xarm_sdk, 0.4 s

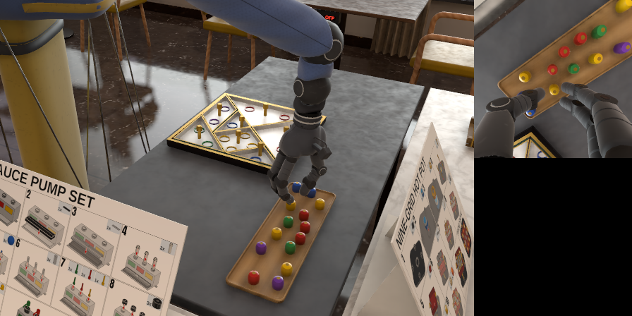R 698 -557 61, -5 -3 -100, -87 -50 5, 27, tips 0 -26 177, 15 24 178, -15 24 178. Base. Camera 590 -1496 737, -3 85 -53, 100 5 2
arm.set_servo_cartesian([697.8, -556.6, 60.9, 176.9, -0.1, -60.3])
arm.set_gripper_position(153)
arm.move_thumb(0.0, -25.8, 177.0)
arm.move_index(15.2, 24.1, 178.3)
arm.move_middle(-15.2, 24.2, 178.2)
base.move(0.0, 0.0, 0.0)

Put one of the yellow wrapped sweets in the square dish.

arm.set_servo_cartesian([696.7, -556.3, 58.3, 176.9, 0.0, -60.3])
arm.move_thumb(0.0, -25.9, 177.0)
arm.move_index(15.2, 24.2, 178.2)
arm.move_middle(-15.2, 24.3, 178.1)
base.move(0.0, 0.1, 0.0)
